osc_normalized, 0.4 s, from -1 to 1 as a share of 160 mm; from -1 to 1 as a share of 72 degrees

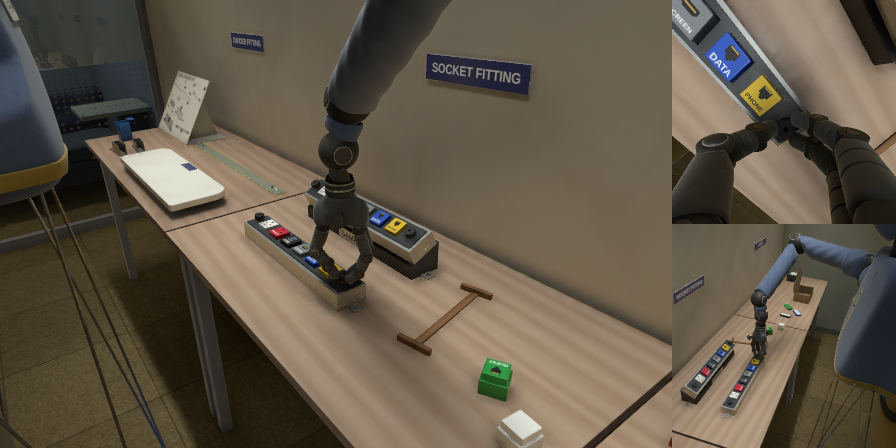R 607 -253 856, 0 0 -100, 73 -68 0, 14, tips 0 -19 176, 15 18 177, -15 17 177. Base. Camera 92 -992 1396, 51 75 -43, 82 -58 -4

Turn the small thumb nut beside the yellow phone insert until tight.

[0.006, 0.001, 0.001, 0.001, -0.003, -0.527, 1.00, 0.000, 0.000, 0.000, 0.000, 0.000, 0.000, 0.000, 0.000, 0.000, 0.000, 0.000, 0.000]
